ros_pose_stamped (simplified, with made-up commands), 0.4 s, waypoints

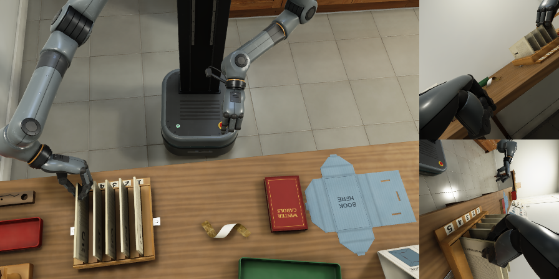R 708 -368 982, 61 12 -78, -27 96 -6, 1, tips 17 36 123, 24 55 125, 6 52 125, -13 49 121. L 489 54 902, 50 -10 -86, -86 0 -51, 0, tips 23 -43 81, 23 -46 124, 6 -44 75, -13 -40 67. Base. Camera 1006 -71 1975, -41 6 -91, 3 100 5
right_pose: {position: {x: 0.7078, y: -0.3684, z: 0.9820}, orientation: {x: -0.136, y: 0.934, z: 0.018, w: 0.330}}
right_gripper: {position: 0.0014}
right_thumb: {thumb_x: 0.0173, thumb_y: 0.0358, thumb_z: 0.1231}
right_index: {index_x: 0.0242, index_y: 0.0551, index_z: 0.1247}
right_middle: {middle_x: 0.0056, middle_y: 0.0521, middle_z: 0.1251}
right_ring: {ring_x: -0.0127, ring_y: 0.0489, ring_z: 0.1211}
left_pose: {position: {x: 0.4885, y: 0.0545, z: 0.9023}, orientation: {x: -0.671, y: 0.692, z: -0.220, w: 0.150}}
left_gripper: {position: 0.0000}
left_thumb: {thumb_x: 0.0233, thumb_y: -0.0430, thumb_z: 0.0809}
left_index: {index_x: 0.0234, index_y: -0.0464, index_z: 0.1235}
left_middle: {middle_x: 0.0056, middle_y: -0.0439, middle_z: 0.0750}
left_ring: {ring_x: -0.0131, ring_y: -0.0404, ring_z: 0.0670}
base: {forward: 0.0000, left: 0.0000, turn_left: 0.000}

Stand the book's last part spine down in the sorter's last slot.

right_pose: {position: {x: 0.7071, y: -0.3691, z: 0.9817}, orientation: {x: -0.135, y: 0.931, z: 0.018, w: 0.338}}
right_gripper: {position: 0.0121}
right_thumb: {thumb_x: 0.0173, thumb_y: 0.0293, thumb_z: 0.1233}
right_index: {index_x: 0.0249, index_y: 0.0624, index_z: 0.1249}
right_middle: {middle_x: 0.0056, middle_y: 0.0606, middle_z: 0.1252}
right_ring: {ring_x: -0.0133, ring_y: 0.0576, ring_z: 0.1210}
left_pose: {position: {x: 0.4882, y: 0.0542, z: 0.9023}, orientation: {x: -0.671, y: 0.692, z: -0.220, w: 0.150}}
left_thumb: {thumb_x: 0.0240, thumb_y: -0.0431, thumb_z: 0.0802}
left_index: {index_x: 0.0232, index_y: -0.0473, index_z: 0.1238}
left_middle: {middle_x: 0.0056, middle_y: -0.0436, middle_z: 0.0751}
left_ring: {ring_x: -0.0131, ring_y: -0.0400, ring_z: 0.0673}
